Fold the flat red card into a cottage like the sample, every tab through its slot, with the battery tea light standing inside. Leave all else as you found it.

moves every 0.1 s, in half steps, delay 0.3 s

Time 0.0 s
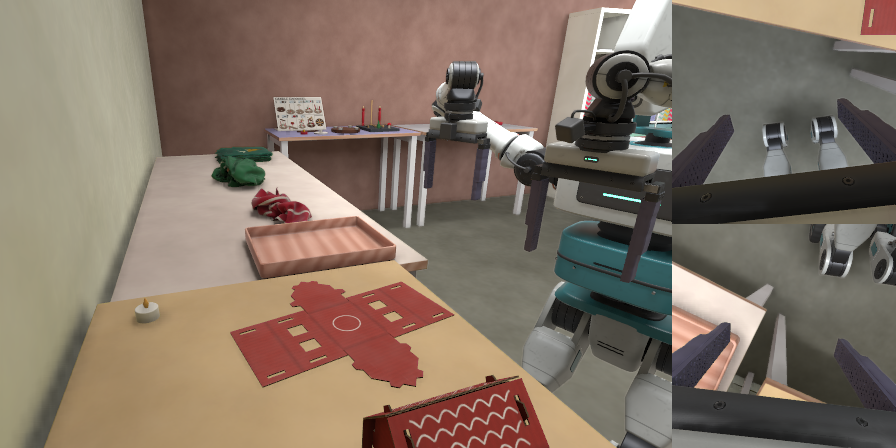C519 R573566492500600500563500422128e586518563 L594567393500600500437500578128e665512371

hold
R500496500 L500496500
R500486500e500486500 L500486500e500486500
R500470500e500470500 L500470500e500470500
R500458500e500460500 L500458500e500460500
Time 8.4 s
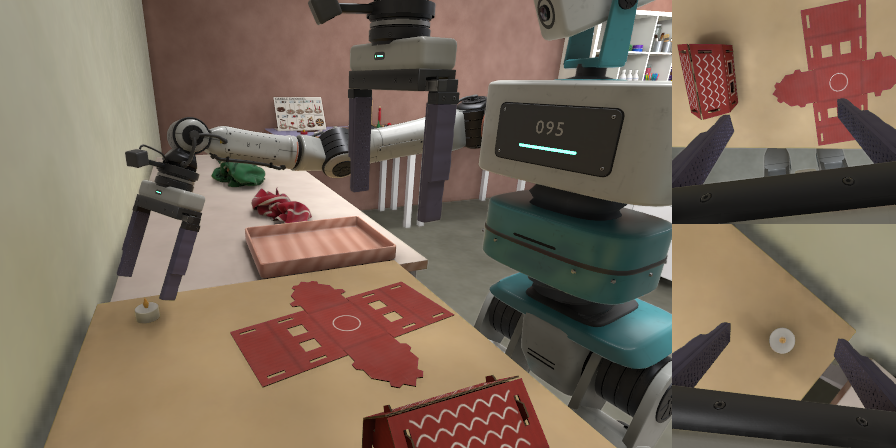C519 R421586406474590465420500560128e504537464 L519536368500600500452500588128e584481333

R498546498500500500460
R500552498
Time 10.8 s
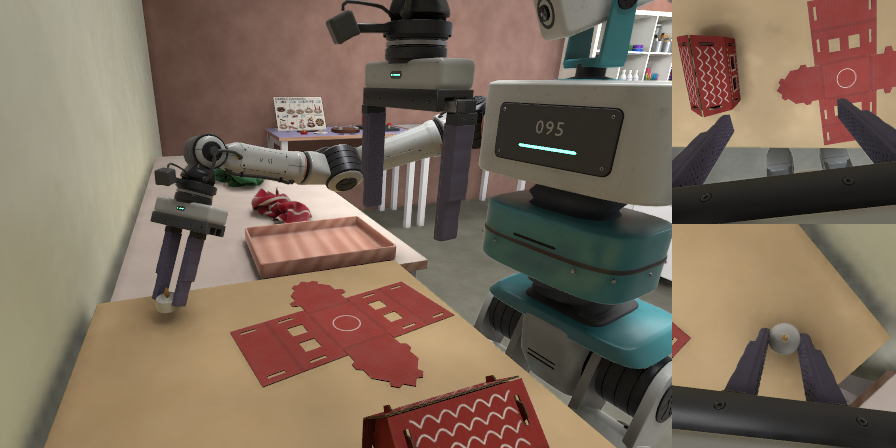C519 R433592405481590461409499542036e506548474 L524542366500600500452500588128e588483327

R602500495500462498500 L542544483500498498500
R602500497500462498500 L539544485e527512472
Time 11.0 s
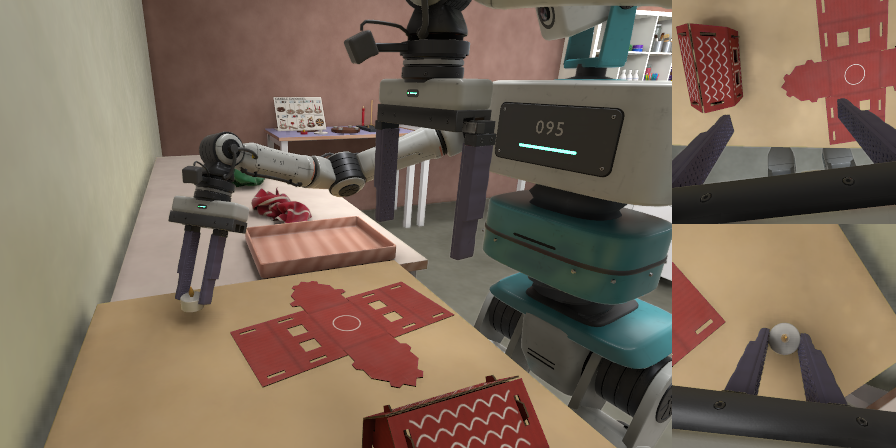C519 R444592405487590458404499529036e507553480 L529546364499600500451500587128e591484322

R602502495500462498500 L537546488e526510476
R602502495500462498500 L530548489500498500500
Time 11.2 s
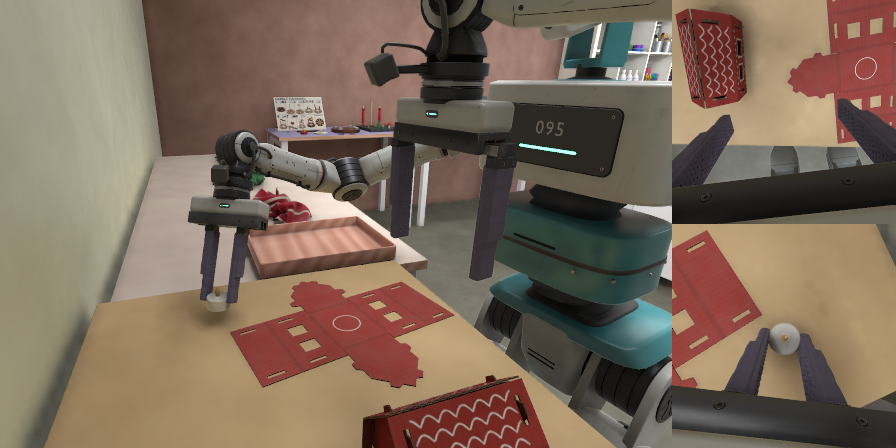C519 R455591404493590457401499514036e509557484 L533551362499600500451500587128e595486318

R602504495500462498500 L524552490
R600506497500462498500 L517554493
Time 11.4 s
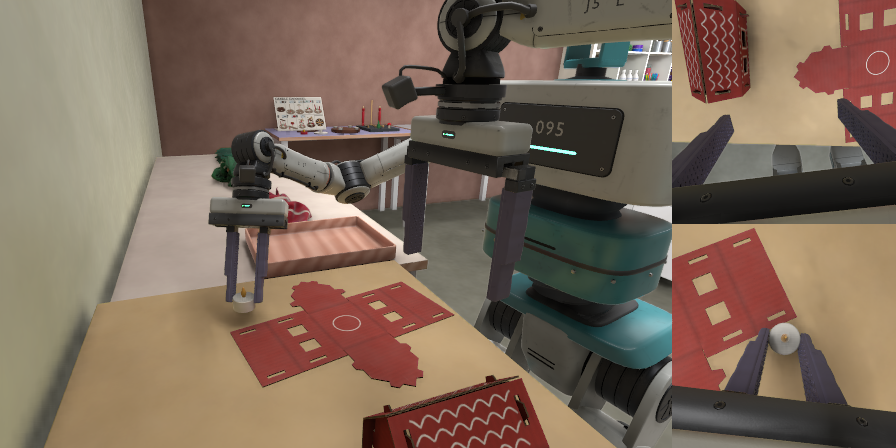C519 R464591404497590456400499504036e511559488 L537555361500600500451500587128e598487315

R598508497500462498500 L513556496
R590510495500466498500e513520498 L507552497
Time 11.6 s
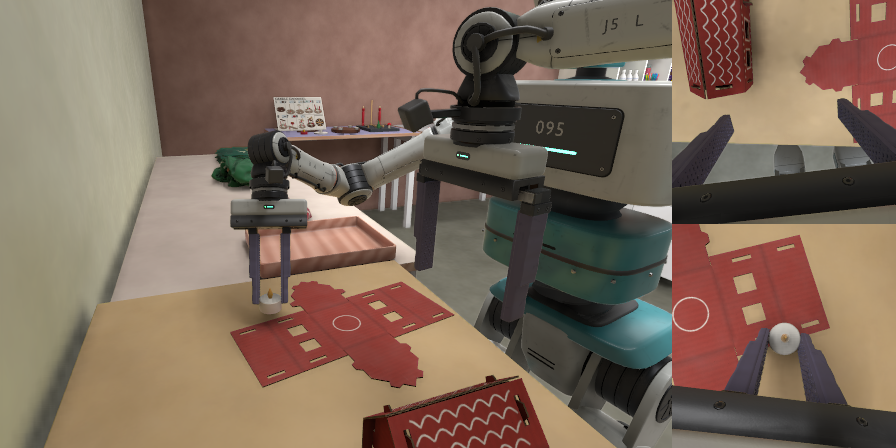C519 R478592403505590457401499486036e512561490 L541562359500600500450500587128e600489313

R578514495500470498500 L502546498500498500500
R557518498500478498500 L500538500
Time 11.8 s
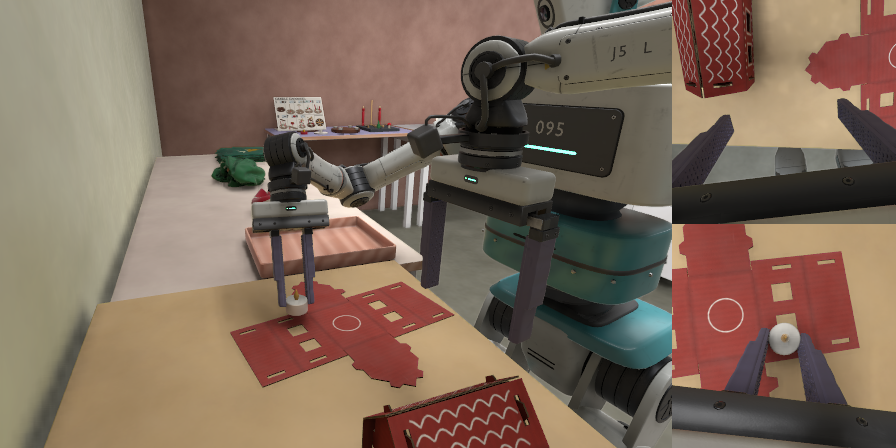C519 R489592403511590458404499472036e514562492 L543568358500600500450500586128e601492311

R535520500500488498500 L500530500
R516516499500494498500 L500520500
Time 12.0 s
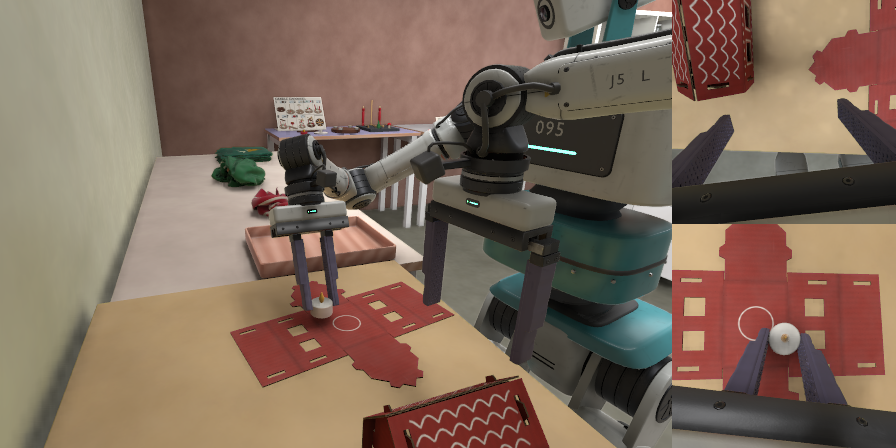C519 R499593402517590460409499459036e515565492 L544574358500600500450500586128e601494310

R504512499 L500510500
L500504500
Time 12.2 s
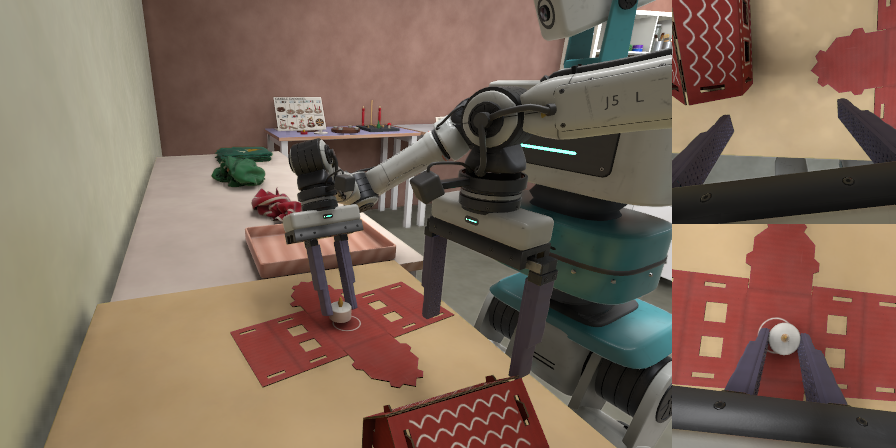C519 R505595402520590461412499452036e516566491 L544578358500600500449500586128e600496309

hold
hold
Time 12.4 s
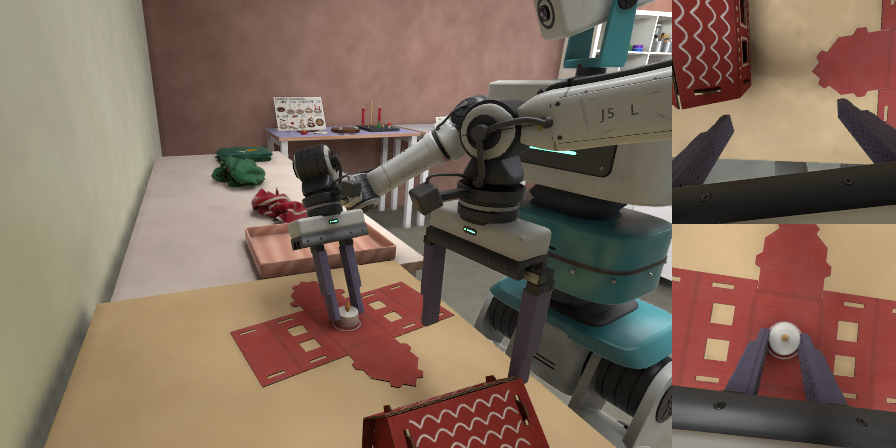C519 R508597402522590462414500449036e517567492 L544581358500600500449500586128e599498309

R500502500500500500538
hold
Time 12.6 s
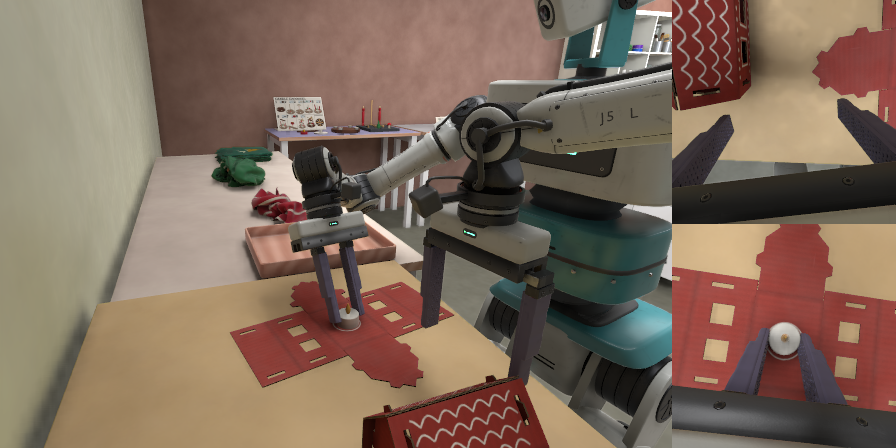C519 R508598402522590462414500449036e517567492 L544581358500600500449500586128e599498309

hold
hold
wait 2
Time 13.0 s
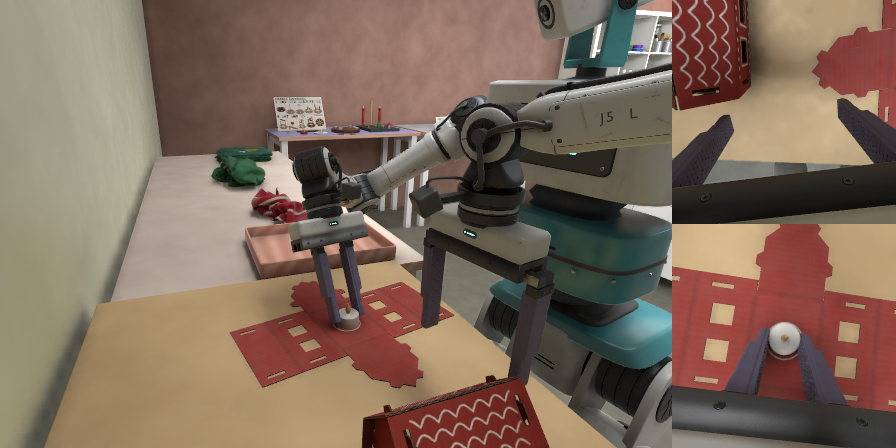C519 R508598402522590462414500449036e517567492 L544581358500600500449500586128e599498309

R498500502 L500498500
R495500505502500502500 L500486500e504486503
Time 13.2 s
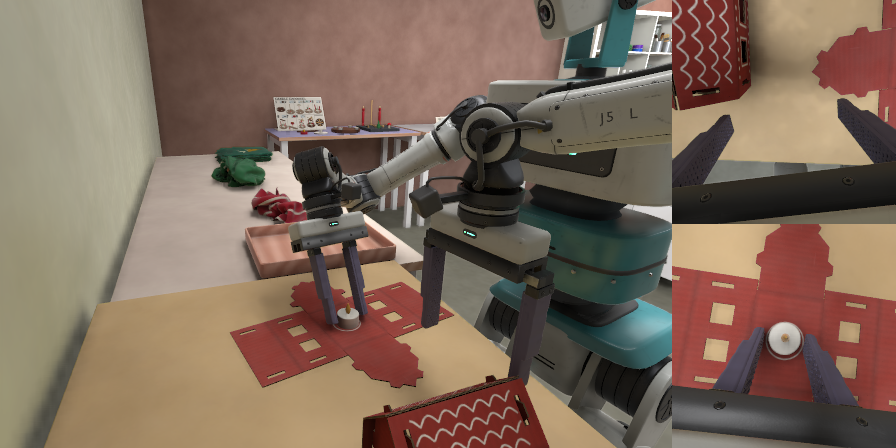C519 R508598402522590462414500449060e517567492 L544581358500600500449500586128e599498309

R492498513504500503500 L498468500
R486496524507500505500 L495444503
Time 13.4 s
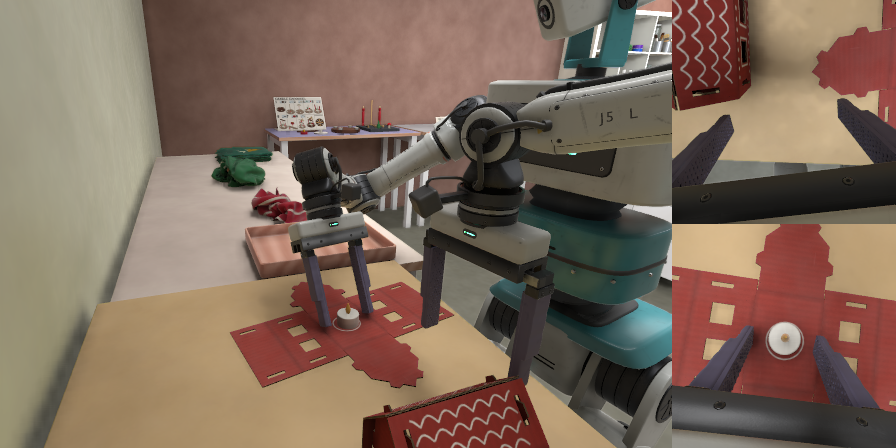C519 R508598402522590462414500449074e517567492 L544581358500600500449500586128e599498309

R477496537513500508500 L490428508502500500500
R471496548517500509500e482468521 L478434523
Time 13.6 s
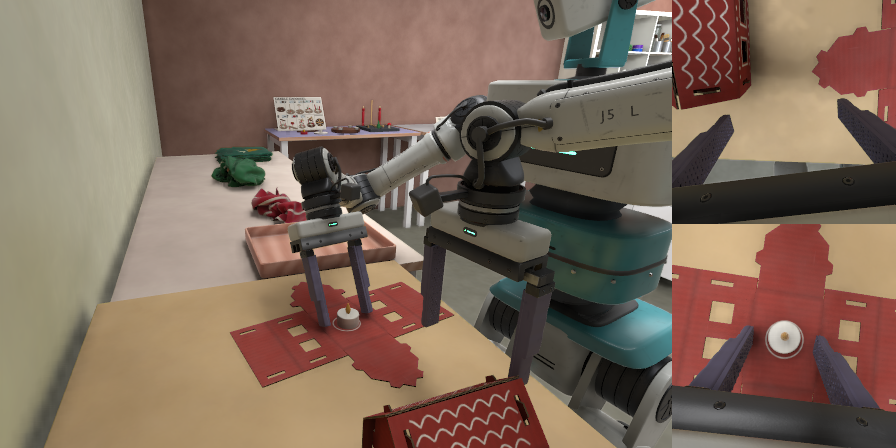C519 R508598402522590463414500449074e517567492 L544580358500600500449500586128e600497309

R466498557518500511500e481458529 L464454534
R461500562520500512500e482452531 L449484546500500500500
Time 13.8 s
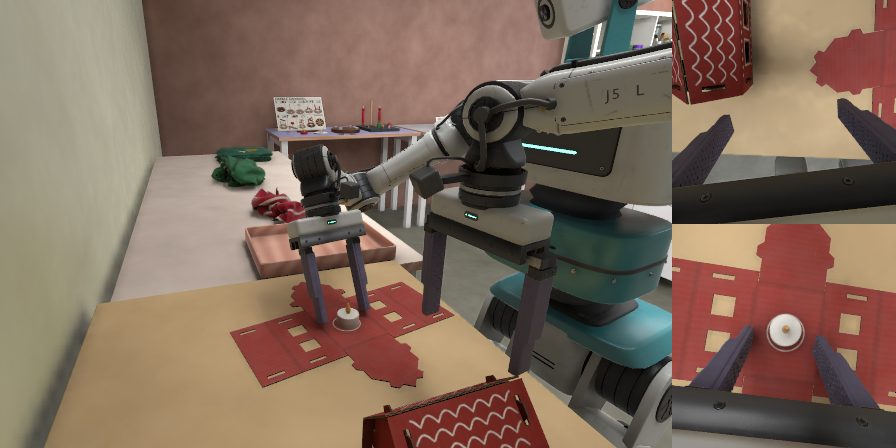C519 R506598405520591465414499449074e516566493 L544574358500600500449500586128e600494310

R460500564520500512500e487456530 L442512551
R460500564520500512500e491464527 L450544542
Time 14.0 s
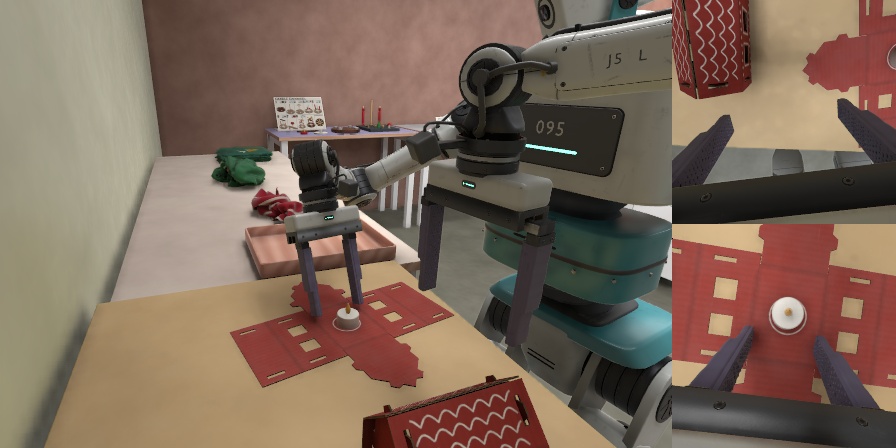C519 R503597410517594471414500449074e514562495 L542567360499600501449499586128e600491312

R461500560518500511500e492462525 L462568532502500502500
R466502555517500509500e494468521 L474586524
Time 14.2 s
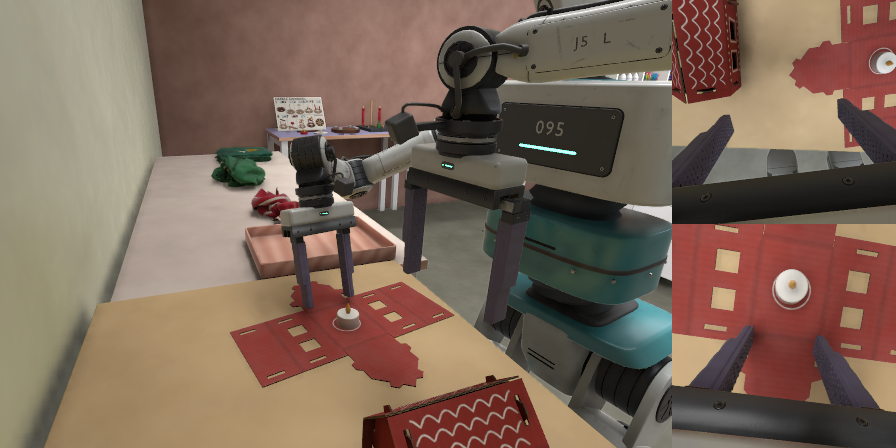C519 R499597417512597478414499449074e512557499 L536564365500600501449499586128e594490316

R471506548515500509500 L480596519
R477510537513500508500 L483594515502500502500e472544511
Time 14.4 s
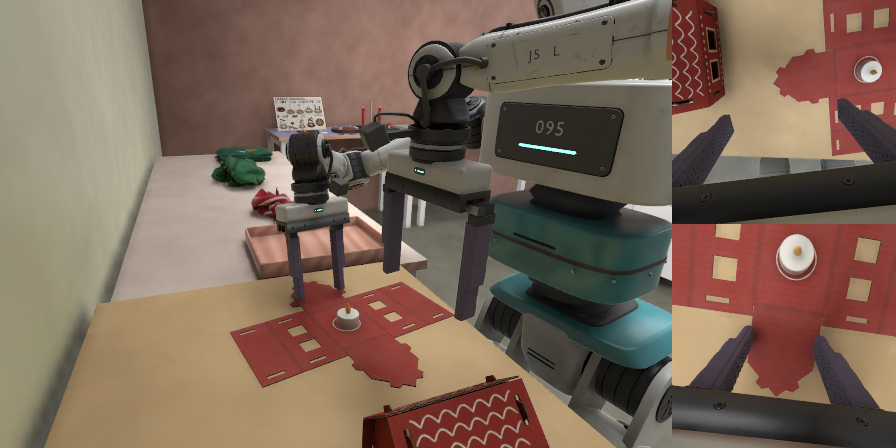C519 R494597424508599486414499449074e512553502 L531568370500600501449499586128e587492321

R483512527509500506500 L486584512e476540512
R489512516506500503500 L490566508e482532509
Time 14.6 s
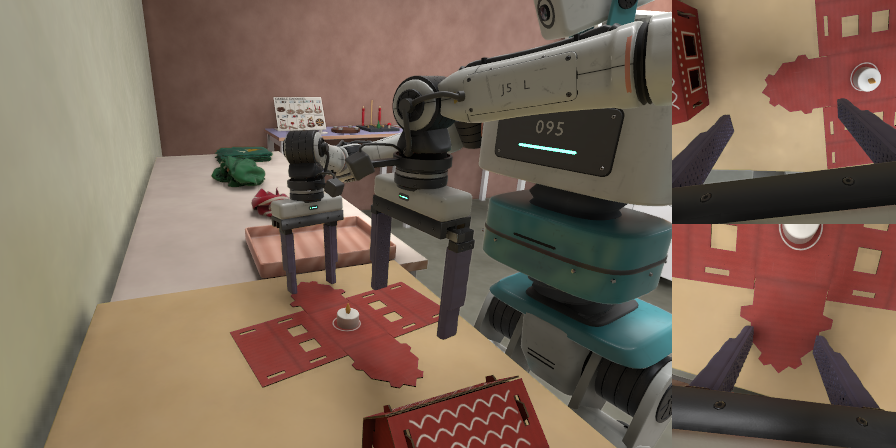C519 R491597430504600492414500449074e511549505 L527578373499600501449499586128e583496323

R495512507 L495548505e489522506
R500510502 L498530502
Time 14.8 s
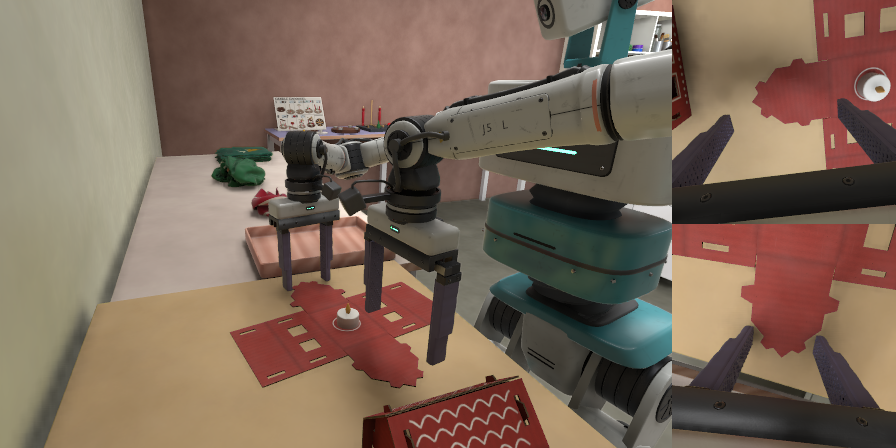C519 R488599435501600497414500449074e511549506 L526589375499600502449498586128e579501324

R500508500 L498514500
R500510500
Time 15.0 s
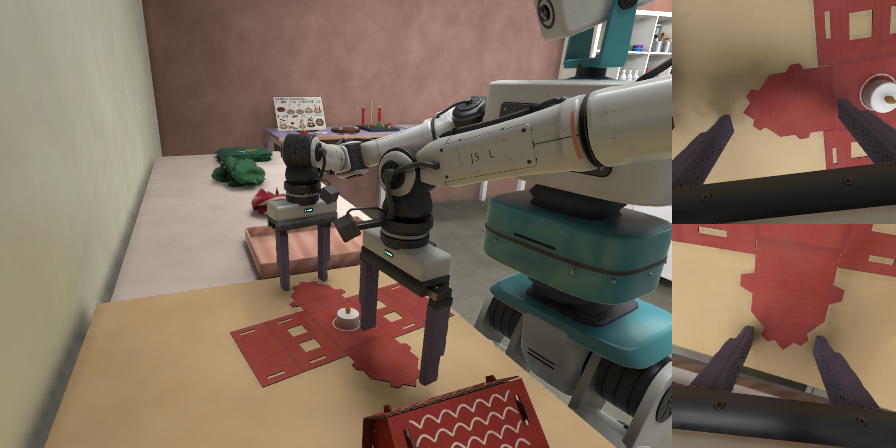C519 R487600437500600499414500449074e511549506 L524596376499600502449498586128e577505326

L500506500502500500500
hold
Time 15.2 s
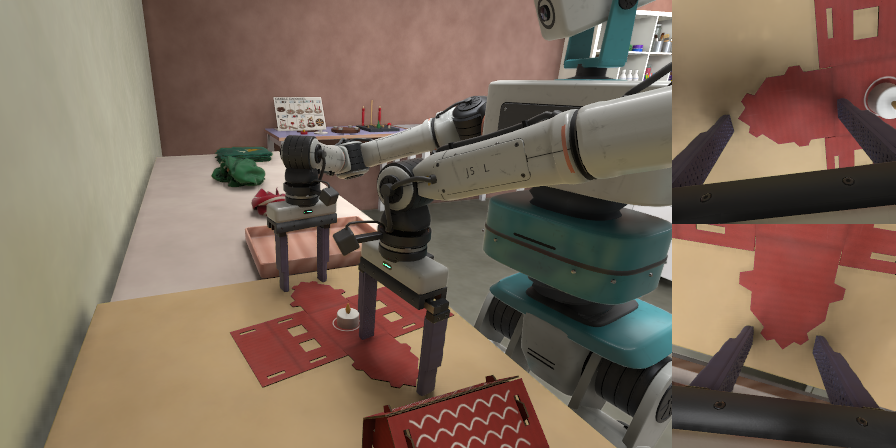C519 R486600437500600500414500449074e511549507 L524600376499600502449498586128e576507326

hold
R500508500 L497504506
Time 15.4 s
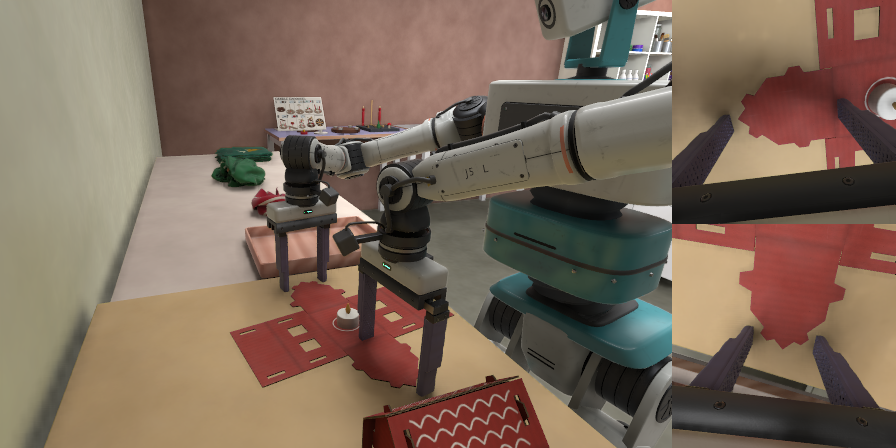C519 R486600437500600500414500449074e511549506 L524600376499600501449498586128e576507327

R500506502500500500482 L494502509
hold
L497500508
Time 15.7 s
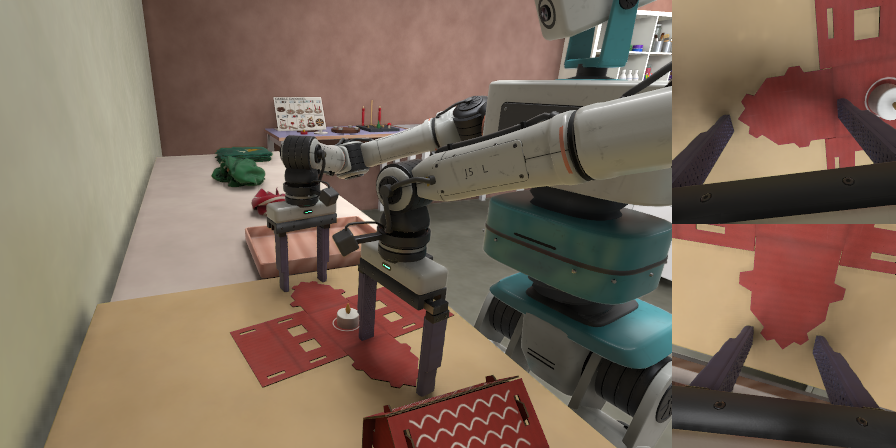C519 R486600437500600500414500449074e511549506 L524600376499600501449498586128e576507327

hold
hold
